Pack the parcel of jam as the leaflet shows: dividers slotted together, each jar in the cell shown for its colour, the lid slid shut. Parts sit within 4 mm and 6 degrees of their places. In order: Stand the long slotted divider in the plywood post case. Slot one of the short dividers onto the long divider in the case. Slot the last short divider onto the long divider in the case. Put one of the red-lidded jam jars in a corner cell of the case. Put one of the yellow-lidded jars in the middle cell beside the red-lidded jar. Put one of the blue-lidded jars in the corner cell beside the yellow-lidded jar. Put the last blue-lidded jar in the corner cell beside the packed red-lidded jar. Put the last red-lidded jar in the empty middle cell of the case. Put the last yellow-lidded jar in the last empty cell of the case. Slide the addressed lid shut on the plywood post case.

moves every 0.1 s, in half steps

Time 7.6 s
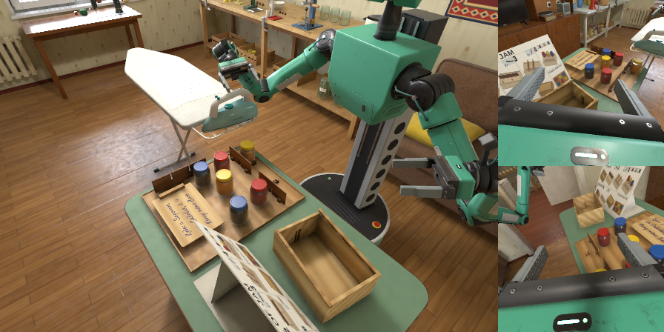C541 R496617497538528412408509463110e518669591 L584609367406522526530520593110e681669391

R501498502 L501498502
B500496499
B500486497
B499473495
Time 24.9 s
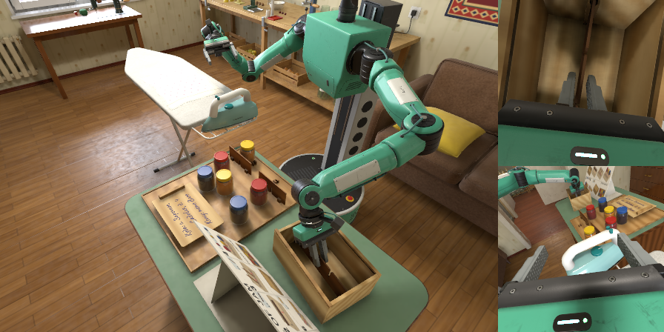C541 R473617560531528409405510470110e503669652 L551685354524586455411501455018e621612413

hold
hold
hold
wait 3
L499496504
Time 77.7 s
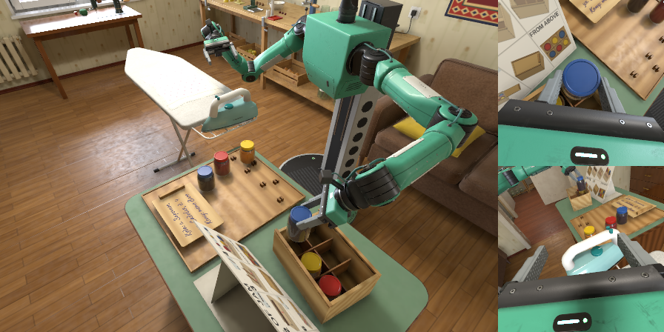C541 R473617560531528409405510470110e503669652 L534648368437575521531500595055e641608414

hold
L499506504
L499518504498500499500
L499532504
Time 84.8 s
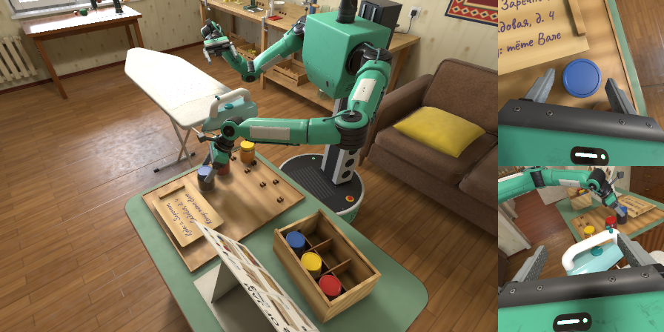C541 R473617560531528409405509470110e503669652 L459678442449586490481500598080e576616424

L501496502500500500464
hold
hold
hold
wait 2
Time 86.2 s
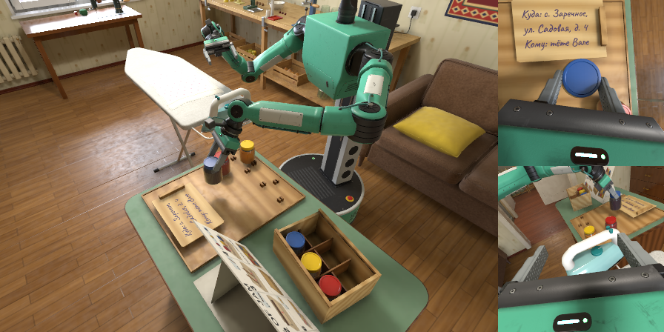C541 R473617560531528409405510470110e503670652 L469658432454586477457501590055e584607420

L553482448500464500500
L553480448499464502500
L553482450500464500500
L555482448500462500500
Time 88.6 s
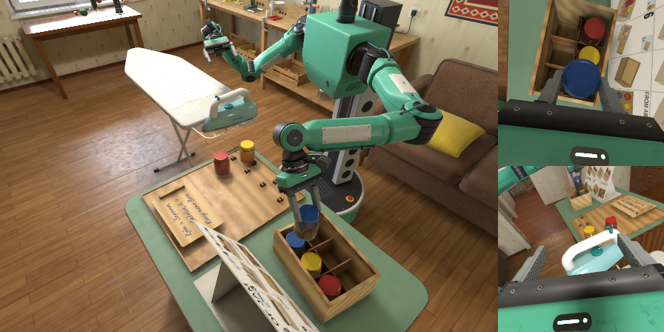C541 R473617560531528409405510470110e503669652 L540646366528586457415500447055e615603413

L554494459500462500500
L554496459498462499500
L553498458498464499500
L553498458500464500500
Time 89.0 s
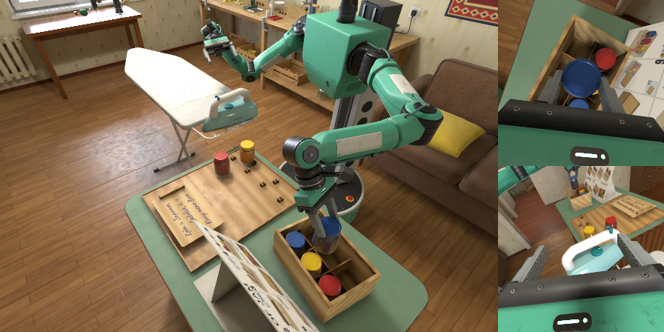C541 R473617560531528409405509470110e503669652 L550646357538586465431500427055e616603413

L554498459500464500500
L554498461498464499500
L554500461498464499500
L550502461500464500500
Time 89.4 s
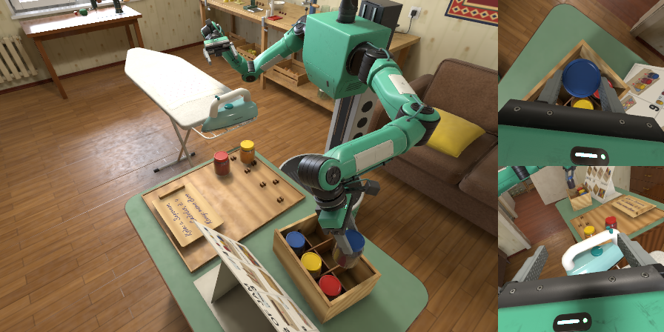C541 R473617560531528409405509470110e503669652 L562647347546586477454500411055e614604413

L539500471500472500500
L528498481498480499500
L515494491
hold
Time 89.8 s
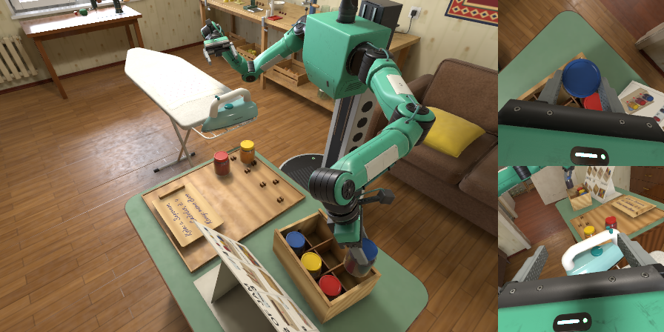C541 R473617560531528409405510470110e503669652 L568648342549586484469500405055e611604413

L501494504
hold
hold
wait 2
L500492506
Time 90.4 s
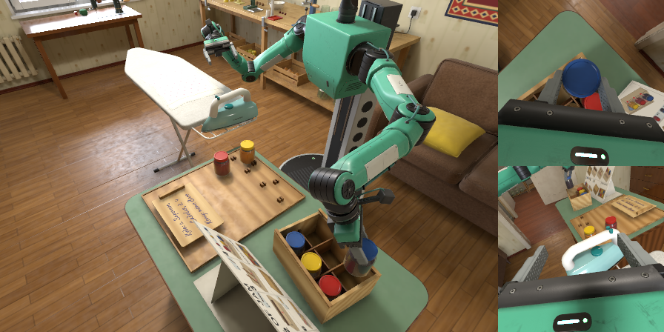C541 R473617560531528409405510470110e503669652 L568648342549586484468500405055e611604413

hold
hold
hold
L502506501500498500500
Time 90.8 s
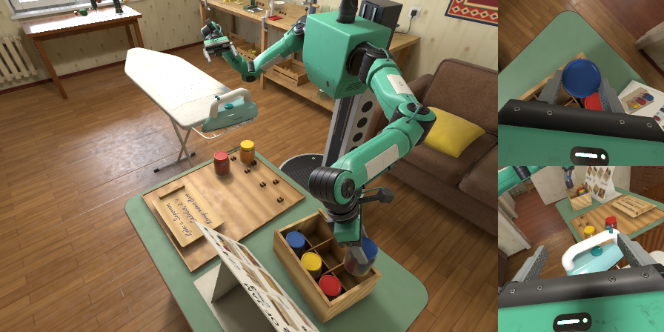C541 R473617560531528409405509470110e503669652 L568648342549586484468500405055e611604413

L504518501
L503532503
L503542503
L501548502
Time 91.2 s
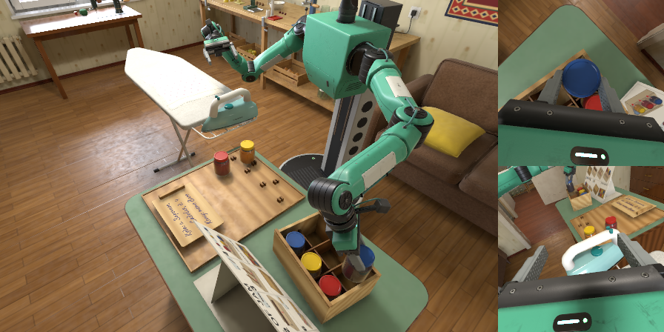C541 R473617560531528409405509470110e503669652 L568655342549586484469500405055e611607413

L501550504e489514501
L501550504e485516500
L501548502e485518502
L501546504
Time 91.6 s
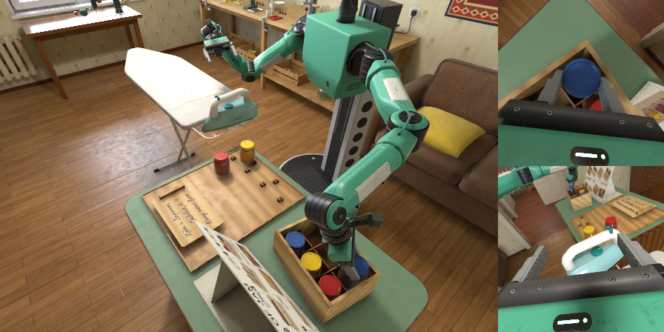C541 R473617560531528409405510470110e503669652 L568669342549586484469500405055e610610413

L501540502
L501530502
L501522504
L501514504
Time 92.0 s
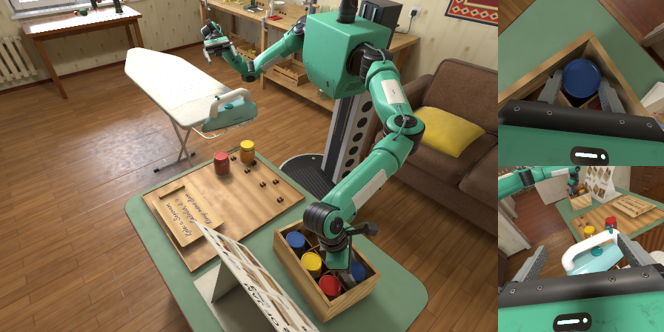C541 R473617560531528409405509470110e503669652 L568676342549586484469500405055e609613414

L501510504
hold
L501500502
hold
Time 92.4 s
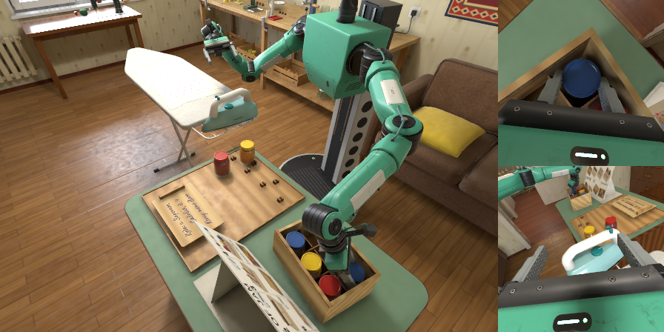C541 R473617560531528409405509470110e503669652 L568677342549586484469500405055e608614414

hold
L501502502500500500510
L501502502500500500506
hold
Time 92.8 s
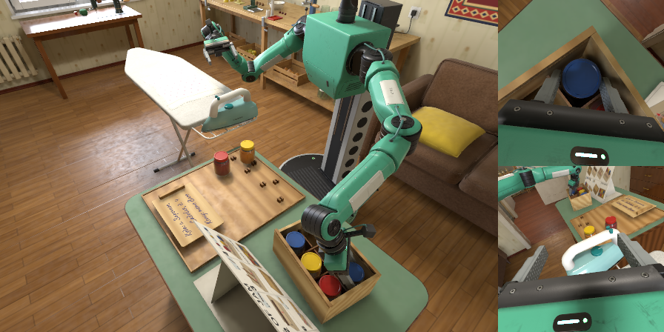C541 R473617560531528409405510470110e503669652 L568678342550585484469500405061e608615414

hold
hold
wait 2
L501496502
hold
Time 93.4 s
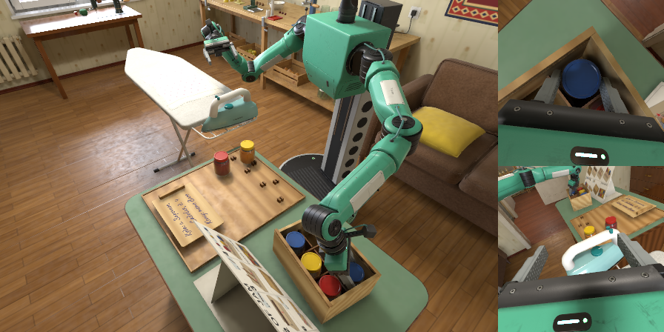C541 R473617560531528409405509470110e503669652 L568678342549585484469500405061e608614414

L501488502
L501472502
L498450508
L494428515500504500500
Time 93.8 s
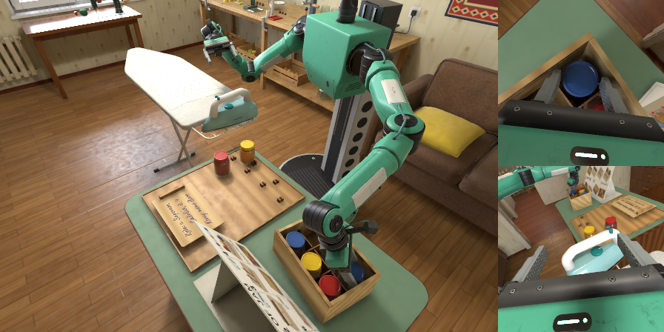C541 R473617560531528409405510470110e503669652 L568673342549585484469500405061e609612414

L482428530498512499500
L466448551497522497500
L450470570495530497503
L444482578495534497500
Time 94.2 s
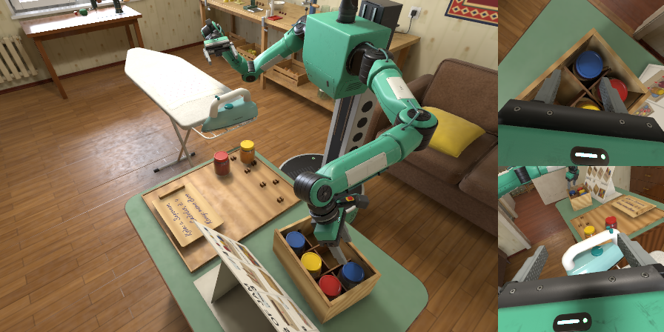C541 R473617560531528409405510470110e503669652 L561661352547584475455498411061e616608413

L441488584495536495505
L438492585495538495500
L438494587497538497507e485494500
L438492585497536497500
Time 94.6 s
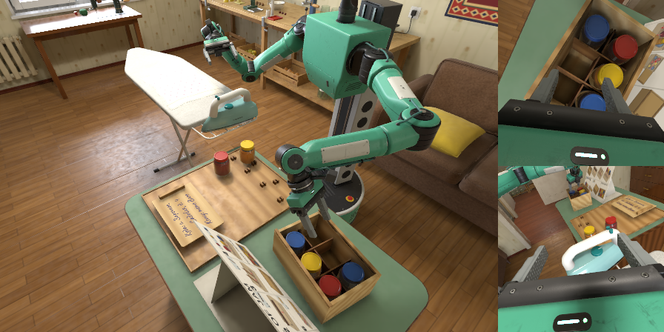C541 R473617560531528409405510470110e503669652 L548660370541582459432497427068e616608413

L438492585495536497500
L438494585495536495500
L438492587497536495503
L438494587497536497500
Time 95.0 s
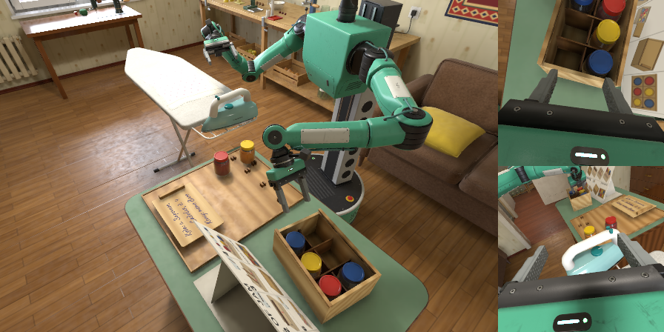C541 R473617560531528409405510470110e503669652 L534659388530579446414498448071e610608413

L438496587497538497500e453494506
L438496585499536498500
L436496586499536498504
L436500586499536498500
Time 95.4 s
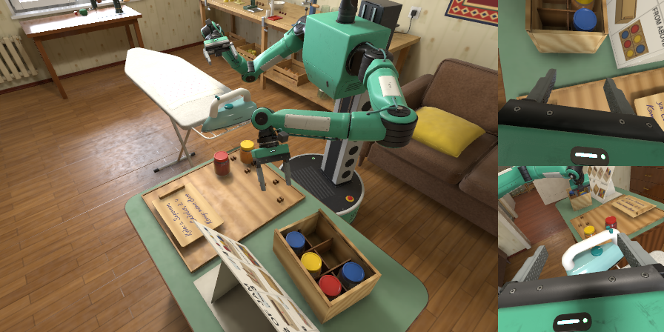C541 R473617560531528409405509470110e503669652 L520658406515577438403499475075e601607415

L438502587501538498500
L437502589501538498500
L437504591501538498500e441500519
L435506590502536499500e440500521
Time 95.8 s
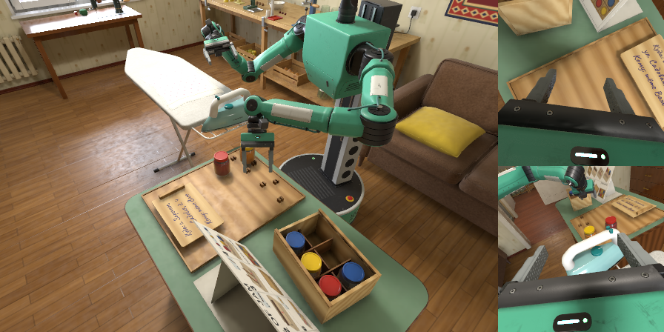C541 R473617560531528409405509470110e503669652 L507659423501577436400500499075e589608418

L434508592502538499504e440498523
L437510591502538499500
L437508591504538501500
L437510591504536501500
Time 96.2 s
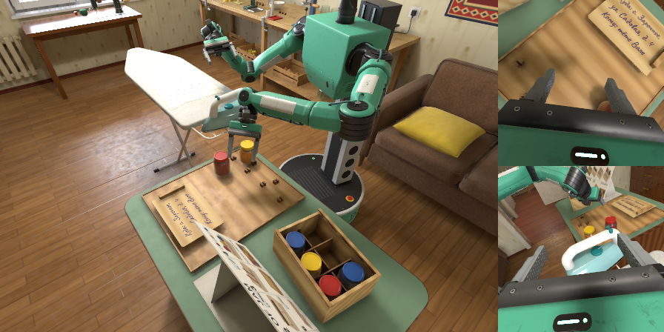C541 R473617560531528409405510470110e502670652 L493661442484578439404502527079e576608424

L438512591504536499500
L439512589504536499500
L449510573504532499503e460502527
L465508553504522501500
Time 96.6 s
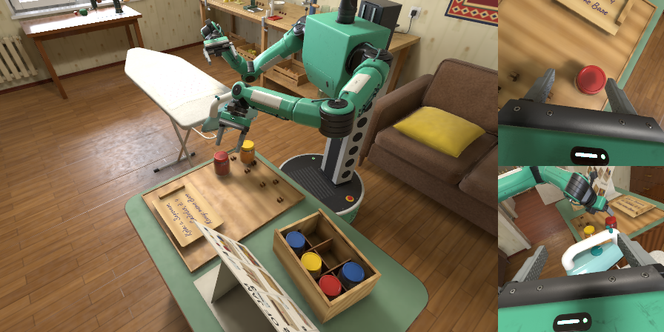C541 R473617560531528409405510470110e503669652 L478665463469580449416501554082e565609431

L482504530504512501500
hold
hold
hold
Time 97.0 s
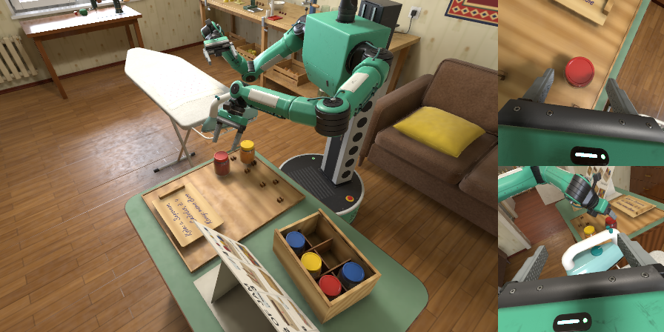C541 R473617560531528409405509470110e503669652 L475665467466581452419500558082e563610432

hold
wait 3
L505498497
hold
L502500499
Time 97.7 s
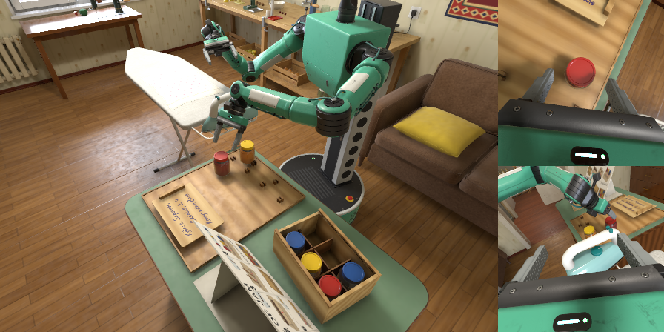C541 R473617560531528409405509470110e503669652 L476665467466581452419500558082e564610432

hold
hold
L497512495
L491528487
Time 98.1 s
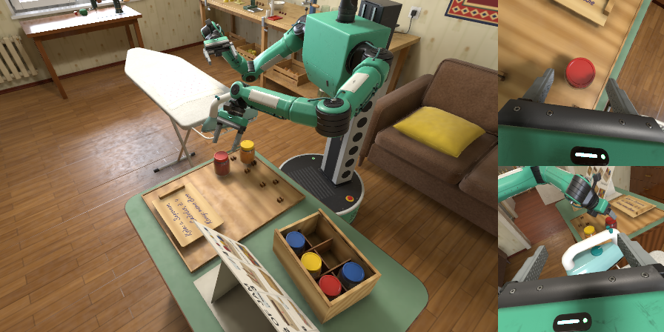C541 R473617560531528409405509470110e503669652 L475667466466581452419500558082e564610432

L488538482
L488540482
L491534485
L495526488
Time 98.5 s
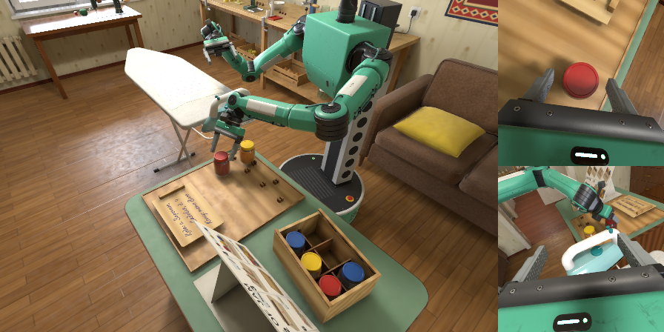C541 R473617560531528409405510470110e503669652 L472675463466581452419500558082e563615432

L496512493
hold
L501498502
L503498503500500500462
